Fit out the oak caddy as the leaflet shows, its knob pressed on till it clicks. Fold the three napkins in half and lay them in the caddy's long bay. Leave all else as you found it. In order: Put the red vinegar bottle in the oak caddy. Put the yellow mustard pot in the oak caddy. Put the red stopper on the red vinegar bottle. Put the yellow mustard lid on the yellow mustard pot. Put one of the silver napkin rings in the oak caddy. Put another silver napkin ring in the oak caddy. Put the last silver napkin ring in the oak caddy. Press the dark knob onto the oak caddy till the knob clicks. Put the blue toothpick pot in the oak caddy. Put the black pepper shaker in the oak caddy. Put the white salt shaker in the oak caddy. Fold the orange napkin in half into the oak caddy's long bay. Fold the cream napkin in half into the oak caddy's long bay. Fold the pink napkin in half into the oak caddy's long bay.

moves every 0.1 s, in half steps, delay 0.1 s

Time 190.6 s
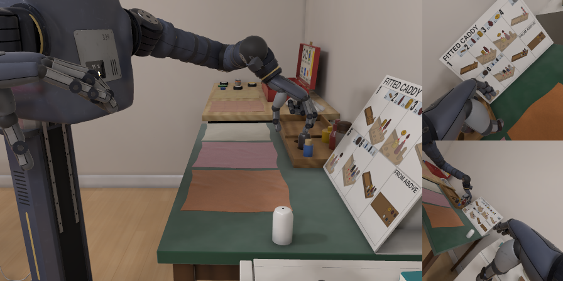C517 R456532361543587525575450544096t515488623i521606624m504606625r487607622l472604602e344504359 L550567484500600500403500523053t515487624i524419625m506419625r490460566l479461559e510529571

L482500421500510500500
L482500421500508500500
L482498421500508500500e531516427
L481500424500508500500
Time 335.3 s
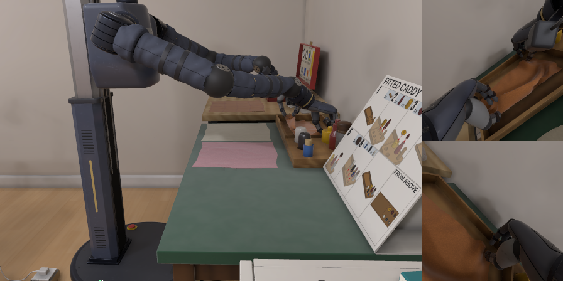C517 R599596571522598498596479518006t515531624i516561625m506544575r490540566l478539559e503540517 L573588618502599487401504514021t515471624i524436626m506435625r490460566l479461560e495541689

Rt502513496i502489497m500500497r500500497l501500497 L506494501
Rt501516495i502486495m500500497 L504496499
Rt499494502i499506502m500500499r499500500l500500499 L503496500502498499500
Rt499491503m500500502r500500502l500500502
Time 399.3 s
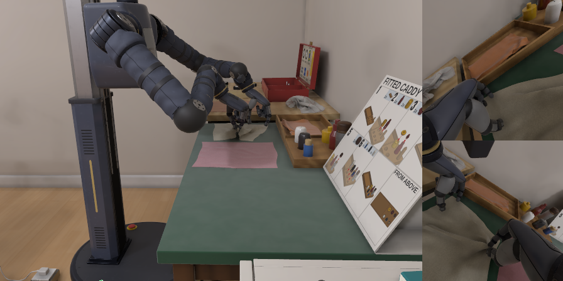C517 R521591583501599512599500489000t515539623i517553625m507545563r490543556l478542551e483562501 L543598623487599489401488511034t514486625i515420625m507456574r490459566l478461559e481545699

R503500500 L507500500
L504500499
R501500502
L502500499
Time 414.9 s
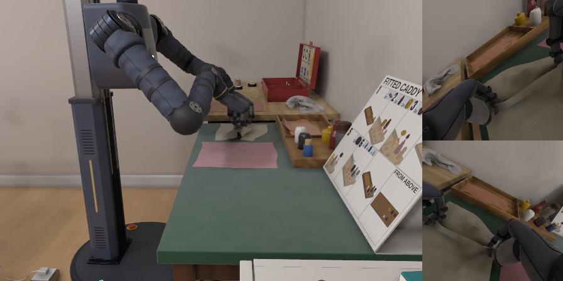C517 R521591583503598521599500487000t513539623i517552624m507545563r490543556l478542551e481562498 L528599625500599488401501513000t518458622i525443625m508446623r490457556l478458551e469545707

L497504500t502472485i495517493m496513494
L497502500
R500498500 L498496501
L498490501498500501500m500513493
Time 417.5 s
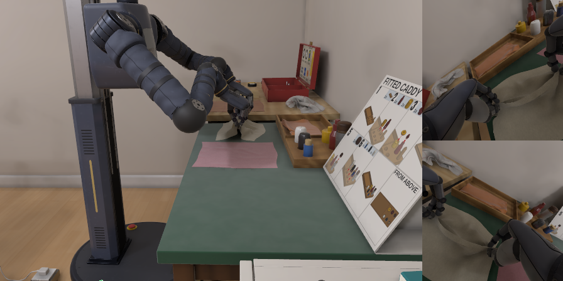C517 R522588583502598518599500487000t513539623i517552624m507545563r490543556l478542551e483561499 L528589625499599487401501514000t520456623i525442627m506452622r490456555l478458550e470541708

R502476499 L498476501
R503470498498498501500 L498470501
R503464498 L500466503
R506460498 L500462503501498502500
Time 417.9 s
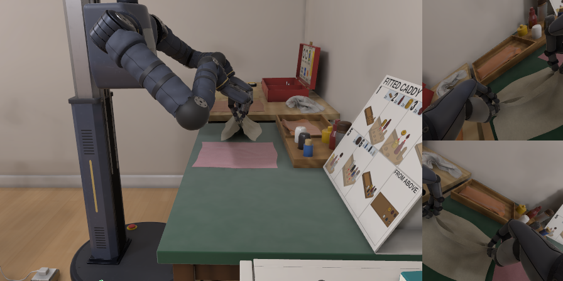C517 R522582582502599516599500488000t513539623i517552624m507545563r490543556l478542551e485559500 L528583625499599487401501513000t520456623i525442627m506452622r490456555l478458550e470539709

R508460497497498500500 L501458502
R514458495e521474502 L504456499500498500500
R516460495499498498500 L507458500500498500500
R521462495499498498500 L513460498500496500500
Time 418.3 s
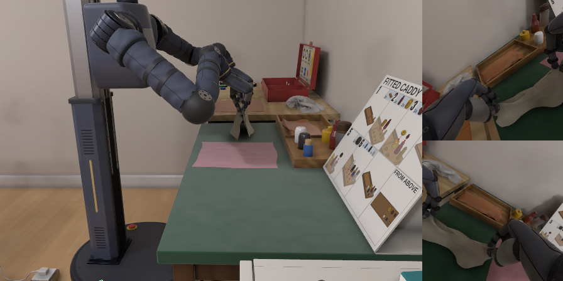C517 R524573581502599515599500489000t513539623i517552624m507545563r490543556l478542551e489556501 L528575626499599488401500511000t520456623i525442627m506452622r490456555l478458550e472537709

R522464493499496498500 L516462498
R527464493500496497500 L520464497500496497500
R527466493500496497500 L522466496500496497500
R525470494 L521468495500496497500
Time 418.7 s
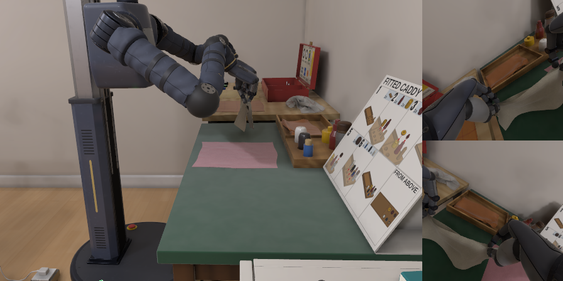C517 R530566580503599515600498492000t513539623i517552624m507545563r490543556l478542551e492551501 L532567625500599488400501508000t520456623i525442627m506452622r490456555l478458550e476535707

R524472495500496497500 L519470496e521490492
R521474495 L518472497499498498500
R518478494 L515476496499496498500
R513484498500498500500 L510482497
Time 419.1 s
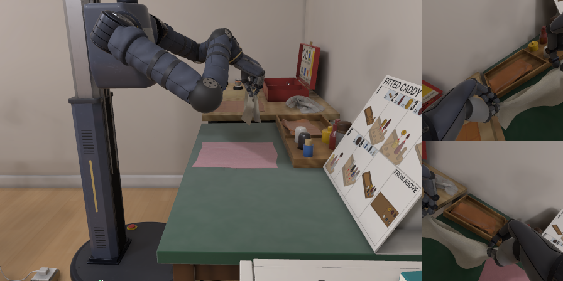C517 R535560579504599515600497494000t513539623i517552624m507545563r490543556l478542551e494547500 L536560624502599487400503506000t520456623i525442627m506452622r490456555l478458550e481534705

R512488499 L509488498
R508492497 L507492500
R503494498 L504494499
hold
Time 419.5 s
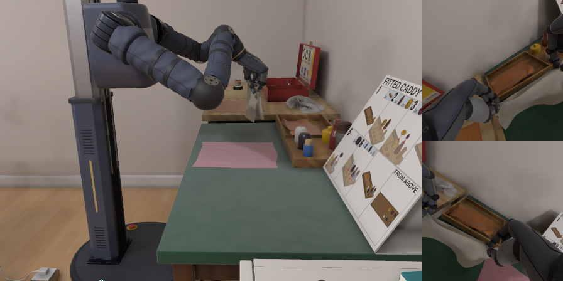C517 R537558578504599515600497495000t513539623i517552624m507545563r490543556l478542551e495546500 L538558624502599487400503505000t520456623i525442627m506452622r490456555l478458550e483533704

hold
hold
hold
hold
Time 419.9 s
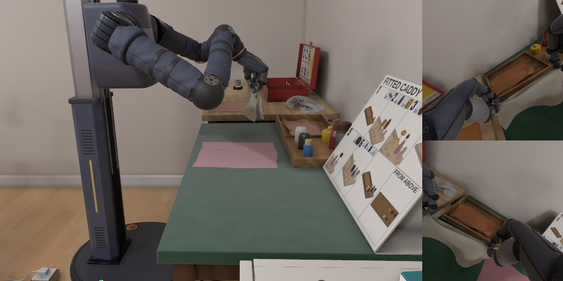C517 R537557578504599515600497495000t513539623i517552624m507545563r490543556l478542551e496546500 L538558624502599487400503505000t520456623i525442627m506452622r490456555l478458550e483533704

hold
hold
hold
hold
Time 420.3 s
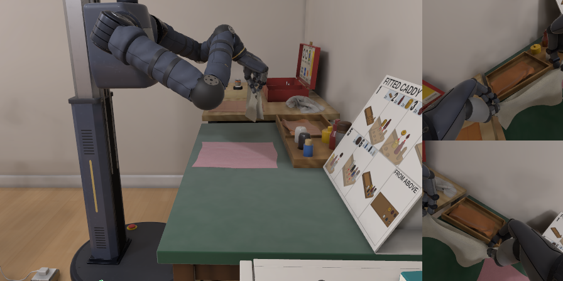C517 R537557578504599515600497495000t513539623i517552624m507545563r490543556l478542551e496546500 L538558624502599487400503505000t520456623i525442627m506452622r490456555l478458550e483533704

hold
R500500500
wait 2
R503500500 L503498500
R504500499499500498500 L504498499
R510498497 L512500499500498497500
R518498497500500497500 L516500498
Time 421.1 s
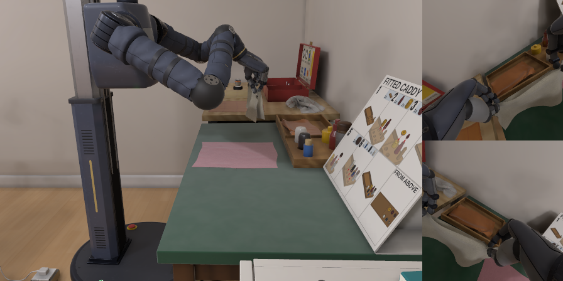C517 R538557578504599515600496495000t513539623i517552624m507545563r490543556l478542551e496545501 L539558624503599487400503505000t520456623i525442627m506452622r490456555l478458550e483533704

R526498495499500496500 L525500497499500496500
R532500496499500496500e505488494 L533498498
R538500494499500496500 L539500499501500494500
R547498493500500493500 L545498497500500493500
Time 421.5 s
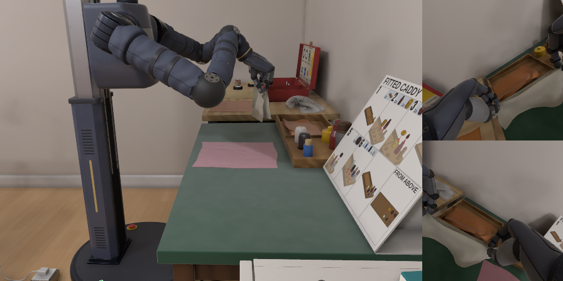C517 R544557578507599515600494495000t513539623i517552624m507545563r490543556l478542551e496544500 L545557623505599487400506505000t520456623i525442627m506452622r490456555l478458550e485534702

R554496492498500491500 L554498495500500493500
R558498492498500491500 L559498496498500491500
R561500492498500491500 L564500495500500490500i497512496
R564500492498500491500 L564500495500500490500t497484493i496514495m499504498
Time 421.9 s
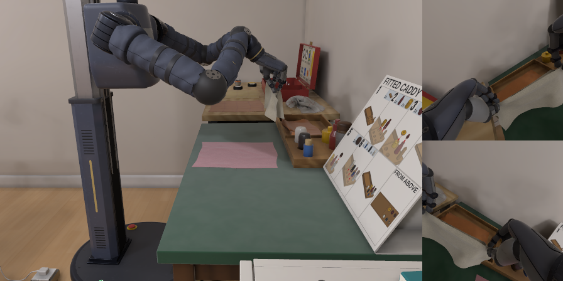C517 R556557576512598513599488495000t513539623i517552624m507545563r490543556l478542551e497542500 L557557623511599487401511505000t520456623i525442627m506452622r490456555l478458550e489536699

R564500492498500491500 L564500495498500491500t498481491i496516494m499506497e520500480
R564500492498500491500 L564500495498500491500t499477489i496518493m499507496
R564500492501500492500 L565500497501500492500t499474487i496520492m500508496
R565502494501500492500e510486510 L563502498500498493500t500471484i495521491m500509495
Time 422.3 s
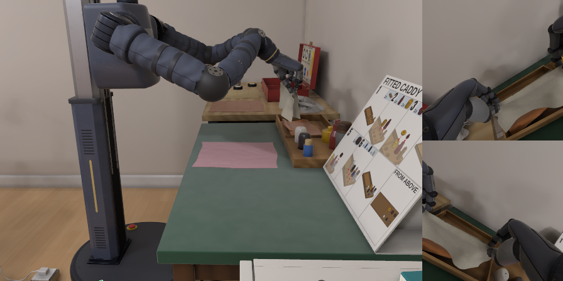C517 R570557575518598512598482495000t513539623i517552624m507545563r490543556l478542551e499540502 L571557621517598487402517505000t520455623i525442627m505454621r490456555l478458550e493536694

R565504494498500491500 L565502497498498491500i493522491
R565504494498502491500 L564504495498500491500t499471484
R565504494498502491500 L563504498500500493500i489518492
R565502494500500493500 L564502500501500492500i489518492
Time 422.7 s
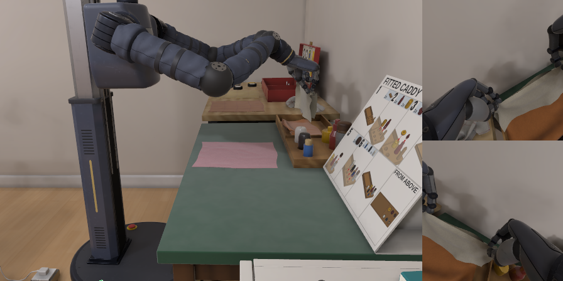C517 R584558574523597512597477495000t513539623i517552624m507545563r490543556l478542551e501538505 L585558620522597486403522505000t519450621i531445626m505458619r490456555l478458550e498537688

R564502492500500493500 L566502498500500490500i489519492
R564502490498502491500 L564504500500498490500t501477486i492522490m500505497
R566504491498502491500 L564504500500498493500i495525489
R567504490498502491500 L564502500500500493500i499530488m500504498e525488467
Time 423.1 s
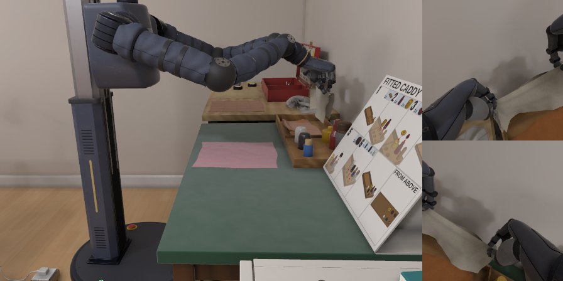C517 R598558573528595511596472496000t513539623i517552624m507545563r490543556l478542551e504535512 L599559619527595486404528505000t518447620i520437628m505459618r490456555l478458550e503537681

R564508492498502491500 L564504500501500492500
R560512493498500491500 L562510499500498490500t500481488i493527489m500501500
R547524493500500493500 L548522501500498493500t502484490
R530538493 L531534502i492523490
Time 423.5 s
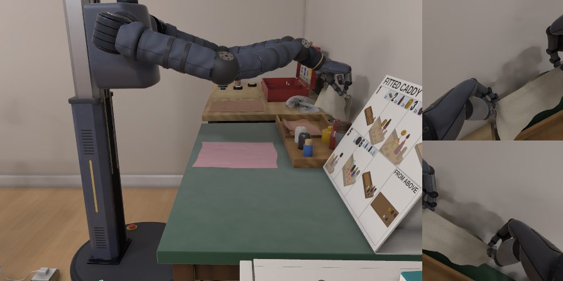C517 R612560572533594511594467496000t513539623i517552624m507545563r490543556l478542551e507532520 L613561618532594486406533505000t518443618i528442627m505462618r490456555l478458550e508536672

R514546495 L517540502
R504542495499502498500e498510507 L505540504
R499534496 L499532506
R496528495 L496526505t504484490
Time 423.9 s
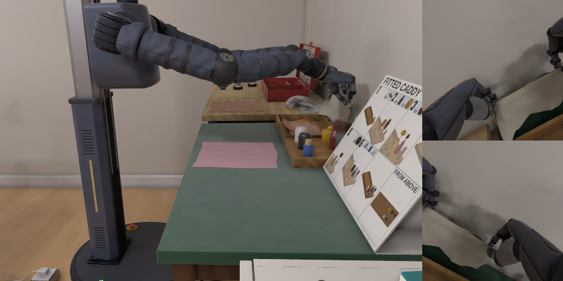C517 R615569572535593511594466496000t513539623i517552624m507545563r490543556l478542551e507533524 L616568618533593486406534505000t515443618i524442627m505462617r490456555l478458550e509538668

R496522495 L498518507
R499516496 L499514506
L499508506
hold
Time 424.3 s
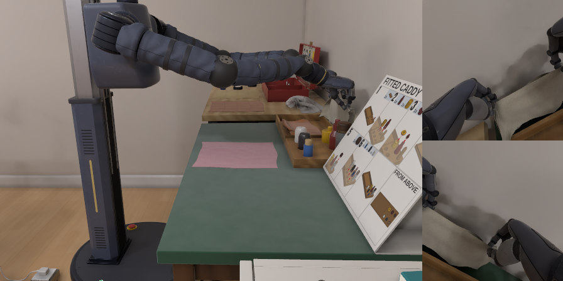C517 R614572572535593511594466495000t513539623i517552624m507545563r490543556l478542551e506535525 L616572618533593486406534505000t515443618i524442627m505462617r490456555l478458550e508540668

hold
hold
hold
hold
hold
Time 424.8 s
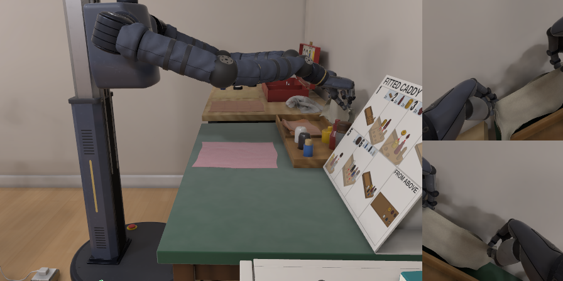C517 R614572572535593511594465496000t513539623i517552624m507545563r490543556l478542551e506535525 L616572618533593486406534505000t515443618i524442627m505462617r490456555l478458550e508540668

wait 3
R499498496 L499496506500500500500
R499496496 L501494504502502499500
R499492496 L501490504500504497500
R500492497500502500500 L501488504499506498500
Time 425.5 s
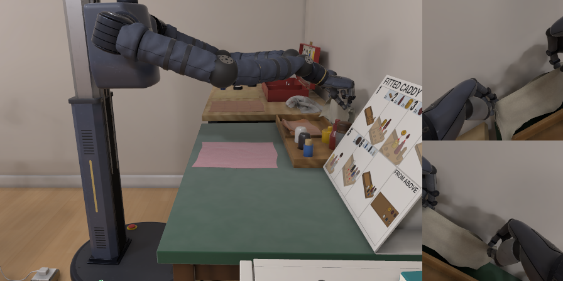C517 R614572572535593511594465496000t513539623i517552624m507545563r490543556l478542551e506535525 L616571618533593486406535506000t515443618i524442627m505462617r490456555l478458550e508540668

R500492497 L501488504500506500500
R499492498500502500500 L501488504500506500500
R499490498 L500488503500506500500
R500490500499504498500 L500488503500506500500
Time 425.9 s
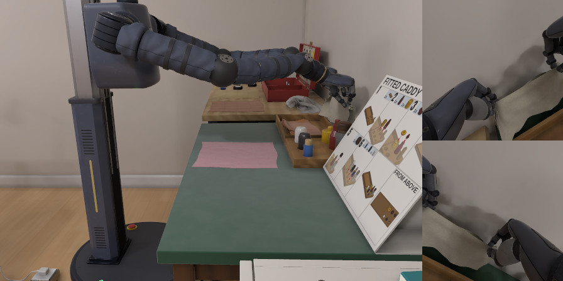C517 R615570572535593511594465495000t513539623i517552624m507545563r490543556l478542551e506534525 L616569618533593484407535510000t515443618i524442627m505462617r490456555l478458550e508538669

R500490500 L501488502500506500500
R498492501 L502488503500508500500
R500490500500502500500 L504490502499508498500
R500488500 L506490501499508498500
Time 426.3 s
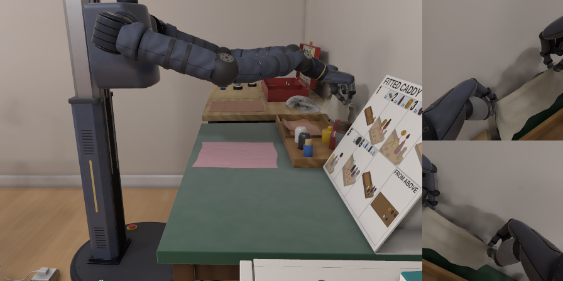C517 R615568573536593509593464493000t513539623i517552624m507545563r490543556l478542551e507534525 L617566618533593482408535515000t515443618i524442627m505462617r490456555l478458550e509537669

R501488502500502500500 L506488501499510498500
R501490502 L506490501499514498500
R504492502499502498500 L507496502499516496500
R506494501499504496500 L508498501499516496500
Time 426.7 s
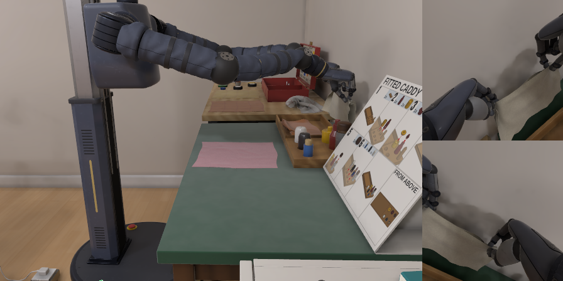C517 R615565573536593509593464492000t513539623i517552624m507545563r490543556l478542551e507533526 L618565618532592479410537523000t515443618i524442627m505462617r490456555l478458550e509535670

R506496501500504493500 L511498502499516496500e506488495
R506500501 L513498500498516497500t503490495i496521492m500498502e504488492
R507500500499502496500 L511500502496514495500t503488493i496522491e507494490
R507498500498504494500 L508500501498512494500t504485491i496524490m500500501
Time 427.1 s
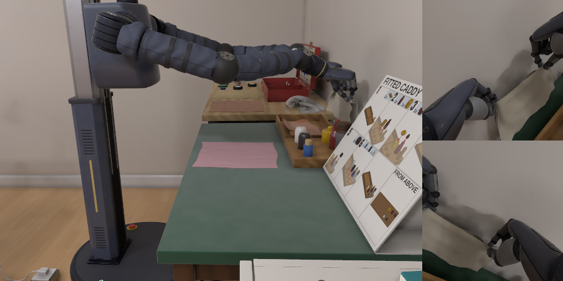C517 R617565573540591508592461490000t513539623i517552624m507545563r490543556l478542551e507532527 L621564618532591474414540533000t515443618i523441627m505463617r490456555l478458550e510533669

R506500501498504494500 L507500502499510496500t504488493i496522491m500499501
L506500501499508498500t503493497i497519493m500496503
R503500498 L503500500500506500500t503500501i500516495m500493505
hold
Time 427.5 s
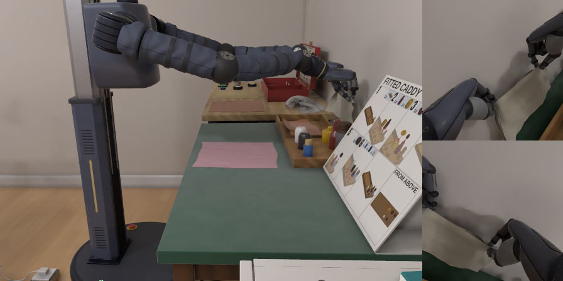C517 R618565573543590506590458489000t513539623i517552624m507545563r490543556l478542551e507532529 L622565618533590471418542538000t514443618i522440628m505462618r490456555l478458550e511533666

R500498500502500499500 Lt501499500i498517494m501495503
hold
hold
hold
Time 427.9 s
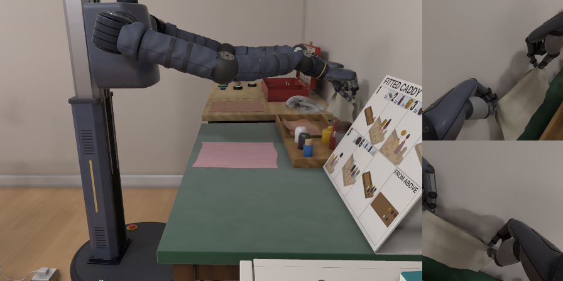C517 R618565573543590507590458488000t513539623i517552624m507545563r490543556l478542551e507532529 L622565618532590471418542539000t517444620i526441628m505460620r490456555l478458550e512532666

hold
hold
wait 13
R499502498 L500502500
R499506498 L500506500
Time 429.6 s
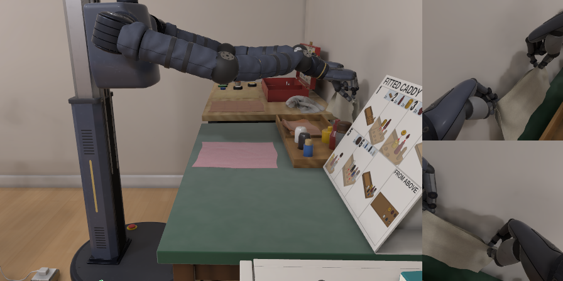C517 R618565573543590507590458488000t513539623i517552624m507545563r490543556l478542551e507532529 L622565618532590471418542539000t517444620i526441628m505460620r490456555l478458550e512532666

R499512496 L500512497
R498516494 L499518496
R497522492 L498524494
R494526492 L495528494
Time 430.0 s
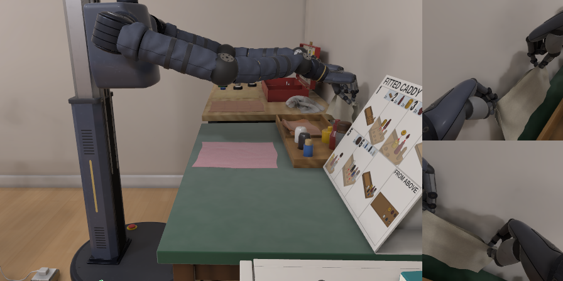C517 R618568572543590507590458488000t513539623i517552624m507545563r490543556l478542551e507534528 L622568617532590471418542539000t517444620i527441628m505460620r490456555l478458550e512533665

R490526493 L492530493
R484520495500498503500 L488528494
R475516496 L479522495501498502500
R469510498500498503500e492514466 L473516497
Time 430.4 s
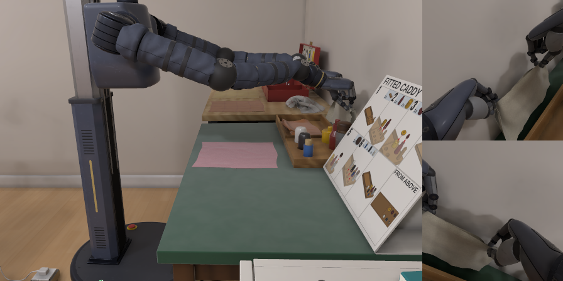C517 R615573571542590507590459489000t513539623i517552624m507545563r490543556l478542551e505537526 L620574616532590471418542539000t517444620i526441628m505460620r490456555l478458550e510537664

R467506499501496504500 L469510498501498502500
R469506498501496504500 L466506501502496503500
R470508500501496504500 L467504502501496504500t499496498i495517494m500497502
R471506501501496504500 L467506502501498504500t500493496i494519493m500499501
